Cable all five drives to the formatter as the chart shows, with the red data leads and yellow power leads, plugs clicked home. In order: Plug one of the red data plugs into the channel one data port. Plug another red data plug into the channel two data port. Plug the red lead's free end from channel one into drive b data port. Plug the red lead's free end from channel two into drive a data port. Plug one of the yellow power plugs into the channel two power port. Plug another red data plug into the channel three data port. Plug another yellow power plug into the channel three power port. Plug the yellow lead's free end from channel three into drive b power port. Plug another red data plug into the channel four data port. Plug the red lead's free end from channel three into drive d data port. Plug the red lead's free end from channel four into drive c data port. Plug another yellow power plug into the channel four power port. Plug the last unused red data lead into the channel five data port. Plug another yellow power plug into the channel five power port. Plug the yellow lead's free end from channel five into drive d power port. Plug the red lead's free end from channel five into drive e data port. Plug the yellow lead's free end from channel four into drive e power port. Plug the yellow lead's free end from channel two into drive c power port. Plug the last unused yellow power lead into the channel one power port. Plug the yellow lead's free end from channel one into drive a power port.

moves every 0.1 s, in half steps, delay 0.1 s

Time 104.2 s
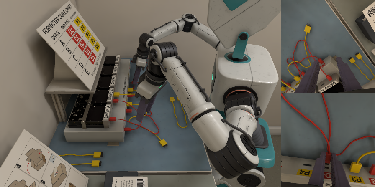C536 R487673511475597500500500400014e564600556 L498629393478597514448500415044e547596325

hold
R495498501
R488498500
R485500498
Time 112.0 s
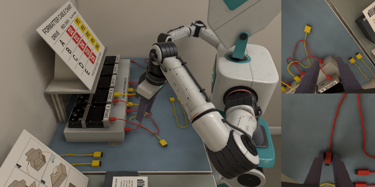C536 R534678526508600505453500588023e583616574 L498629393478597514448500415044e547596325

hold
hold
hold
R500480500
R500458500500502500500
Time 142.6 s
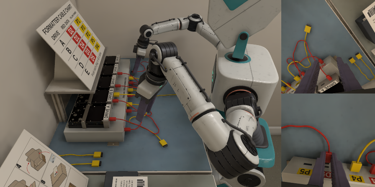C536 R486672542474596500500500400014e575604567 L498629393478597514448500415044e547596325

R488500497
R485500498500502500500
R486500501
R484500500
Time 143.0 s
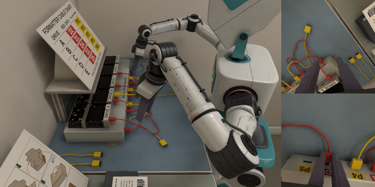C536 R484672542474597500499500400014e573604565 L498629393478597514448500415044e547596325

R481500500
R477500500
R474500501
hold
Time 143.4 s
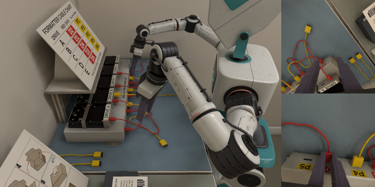C536 R482672542475597500499500400014e571604563 L499629393478597514448500415044e547596325

hold
R491500499
R500500500
R504500500
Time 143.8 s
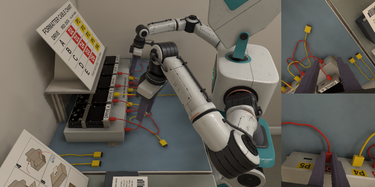C536 R482672542475597501499500400014e570604563 L499629393478597514448500415044e547596325

R507500500
hold
hold
R507500500499500497530
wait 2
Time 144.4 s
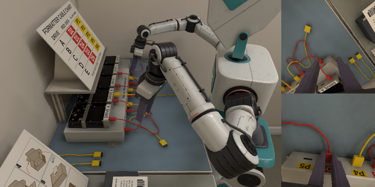C536 R482672542473596500499500400014e572604565 L498629393478597514448500415044e547596325

hold
hold
hold
R501498498
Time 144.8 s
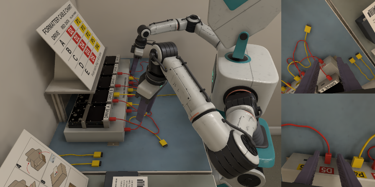C536 R483672542474596500499500400044e572604565 L498629393478597514448500415044e547596325

R509484501
R523470505500504500500e523478509
R545468523500520500500
R565472540500538500500
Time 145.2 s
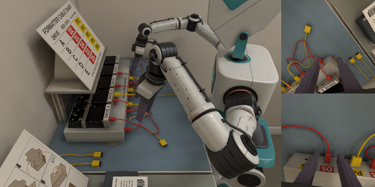C536 R484670542474596500498500400044e574602566 L498629393478597514448500415044e547596325

R579480555500550500500
R585488564498558499488
R588494567499564497500
R589494568499564497500e567502524
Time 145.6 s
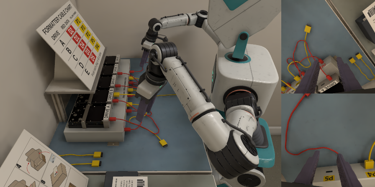C536 R501664553475596509463499407044e589600573 L498629393478597514448500415044e547596325

R588494567501564498500e567500520
R589494568501564498500
R589494568499564497500
R588492567499564497500
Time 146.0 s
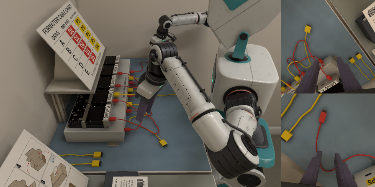C536 R521663568482596520424499435032e604602578 L498629393478597514448501415044e547596325

R584494563499560497500
R575494557501554498500
R557496544501542498500
R540496531501528498500
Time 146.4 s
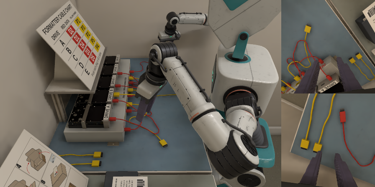C536 R539661581493597525403499475032e616607580 L498629393478597514448500415044e547596325

R520498517501514498500
hold
hold
hold
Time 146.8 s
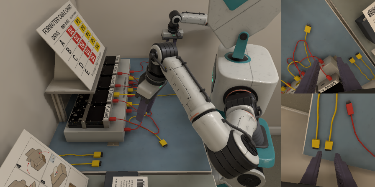C536 R544661586496597526401500488032e620609581 L498629393478597514448500415044e547596325

hold
R500518500
R501538503
R501558503
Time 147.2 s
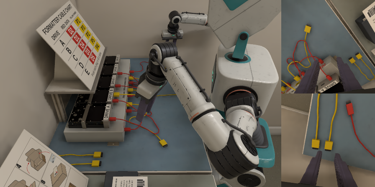C536 R544662585497596526401500487032e619609581 L498629393478597514448500415044e547596325

R501566503
R500558500
R500540500e504502500
R500522500
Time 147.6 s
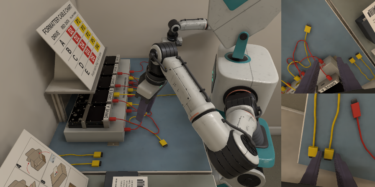C536 R544675586497596526401500487032e620613581 L498629393478597514448500415044e547596325

hold
hold
R500498500500500500468
hold
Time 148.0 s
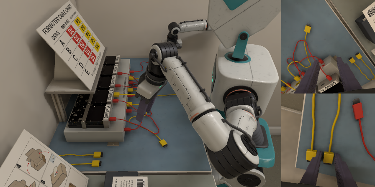C536 R544678586497596526401500487032e621612581 L498629393478597514448500415044e547596325

R500500500
hold
hold
hold
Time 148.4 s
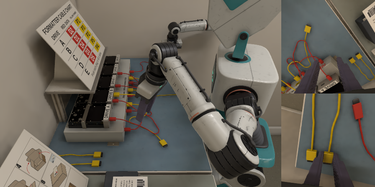C536 R544678586497596526401500487023e621612581 L498629393478597514448500415044e547596325

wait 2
R500482500
R497462498498496499500
R478444486500482500500
R457440474500466500500
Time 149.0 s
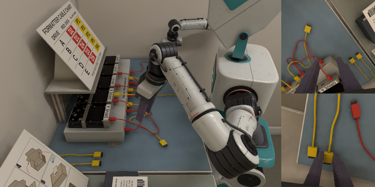C536 R543672585496597525401500484023e620612581 L498629393478597514448500415044e547596325

R433458459500446500500
R416482449500432500500
R409496442500428500500e443472489
R409498442499426502500e443474486
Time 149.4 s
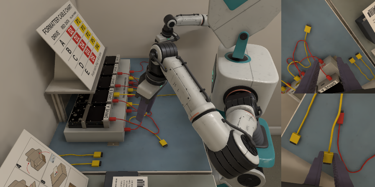C536 R528665576487597522417501445023e612606580 L498629393478597514448500415044e547596325

R408498444499426502500e446482486
R408500444499426502500e436488482
R408500444499426502500e434492478
R409502445499428502500e431496475
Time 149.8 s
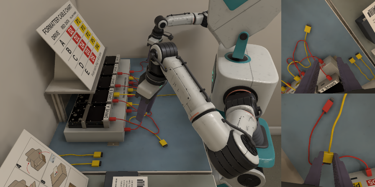C536 R508665564478597510459500409023e598601576 L498629393478597514448500415044e547596325

R413514454499440502500
R419526467501456503500
R442534484501476503500
R464530494
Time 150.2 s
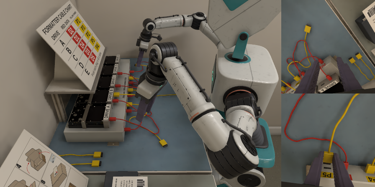C536 R490669555475597500498500400023e582602570 L498629393478597514448500415044e547596325

R483518501499498502500
hold
hold
hold
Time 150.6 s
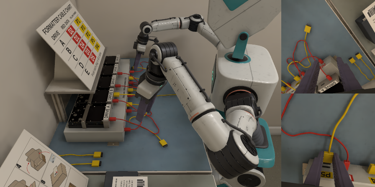C536 R487672555475597499500499400023e578604569 L498629393478597514448500415044e547596325

R495500501
R488500500
R484500500
R484500500502500501500
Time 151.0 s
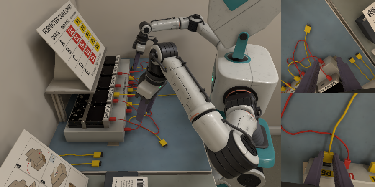C536 R486672555475597499500499400023e577605568 L498629393478597514448500415044e547596325

R484500500
R481500500
R477500500
R472500499
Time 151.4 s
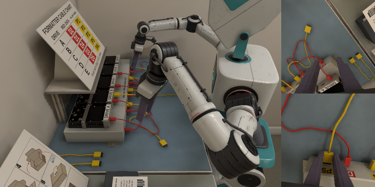C536 R483672555476597500500500400023e574605566 L499629393478597514448500415044e547596325

R474500501
R484500500 L498502499
R491500499
R498500499
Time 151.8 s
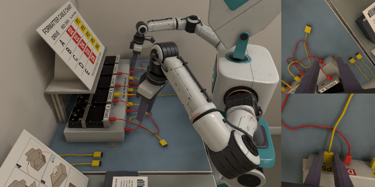C536 R482672555477597500500500400023e572605565 L499629393478597514448500415044e547596325

R504500500e515492509 L497500501
R507500500
hold
hold
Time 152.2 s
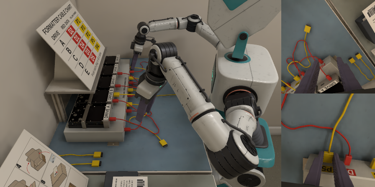C536 R482672555474596500500500400023e574604566 L498629393478597514448500415044e547596325

R507498500499500497521
hold
hold
hold
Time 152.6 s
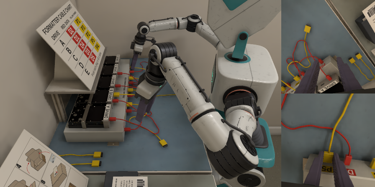C536 R483672555474597500500500400031e574604566 L498629393478597514448500415044e547596325

hold
hold
R502498501
R512484500
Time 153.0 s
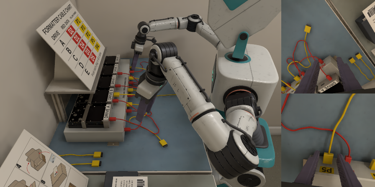C536 R483672555474597500500500400044e575604567 L498629393478597514448500415044e547596325

R526470504500508500500
R554466519500530500500
R580472534500552500500
R593482543500566500500
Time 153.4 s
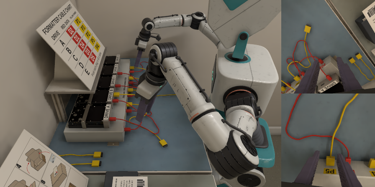C536 R492666557474597504485500401044e581602569 L498629393478597514448500415044e547596325

R597490548498574499488e575488527
R601494550498578499500
R604494549499580497500
R603496551499580497500
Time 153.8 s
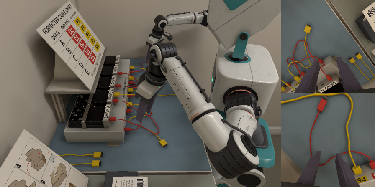C536 R513663567479596517435499424032e598600576 L498629393478597514448501415044e547596325

R603496551499580497500
R603494551499580497500
R601494550501580498500
R597494548501576498500e552518506
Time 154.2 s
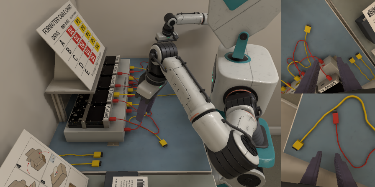C536 R535662578492597525403499474032e611604579 L498629393478597514448500415044e547596325

R590494545499570497500
R571496534499556497500
R548498525499538497500
R525498513499520497500
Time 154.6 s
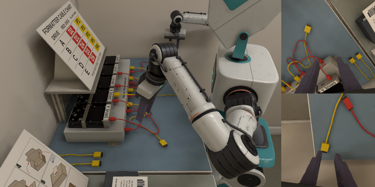C536 R551661586503597525402499517032e622609581 L498629393478597514448500415044e547596325

hold
hold
hold
R500518500
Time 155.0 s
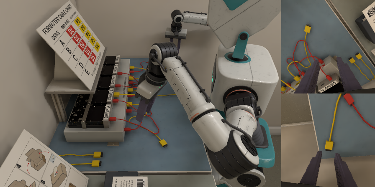C536 R554661587507597525403500526032e623610581 L498629393478597514448500415044e547596325

R499538502
R501558503
R501566503
R499558502
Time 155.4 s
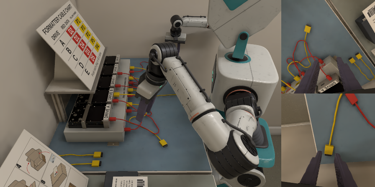C536 R554670588507597525403500526032e624612581 L498629393478597514448500415044e547596325

R500542500
R500522500
hold
hold
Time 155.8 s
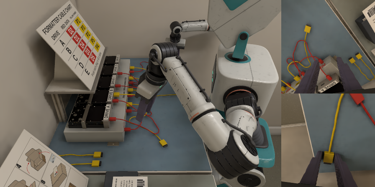C536 R554678588507597525403500526032e624614581 L498629393478597514448500415044e547596325

R500500500500498500468
hold
hold
hold
hold
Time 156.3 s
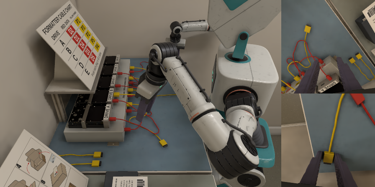C536 R554678588507597525403500525032e624614581 L498629393478597514448500415044e547596325

hold
hold
hold
R500480500
R497456498
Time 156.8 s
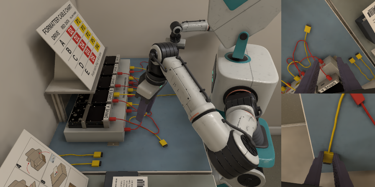C536 R554678588507597525403500525023e624614581 L498629393478597514448500415044e547596325

R489430491500494500500e489476498
R477416479500484500500e477460495
R452430456500464500500
R429454436500448500500
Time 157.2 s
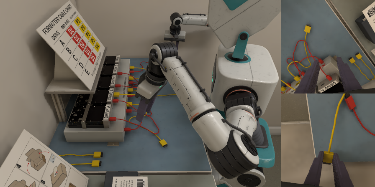C536 R550662585504597525401500516023e622609581 L498629393478597514448500415044e547596325

R417472424500440500500
R412480421500436500500
R412484421500436500500
R412482421497436501500e436466478
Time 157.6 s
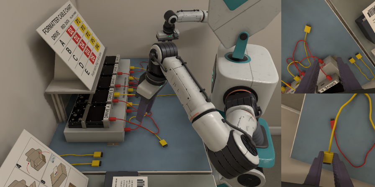C536 R532656568493597525404501470023e609600578 L498629393478597514448500415044e547596325

R412482421497436501500e438468474
R412482421499436502500e436474470
R412484421499436502500e434482469
R412482421499436502500e435484465
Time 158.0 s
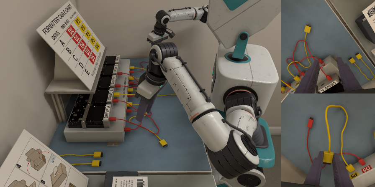C536 R513652551483597518429501429023e594593572 L498629393478597514448500415044e547596325

R412482421499436502500
R411484423499436502500
R410486424499436502500
R412492430499440502500
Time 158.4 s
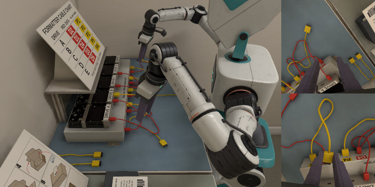C536 R494649534477597507471500404023e578591564 L498629393478597514448500415044e547596325

R411514446499456502500
R418534466501474503500e440520449
R437540485501488503500
R459532498501496503500
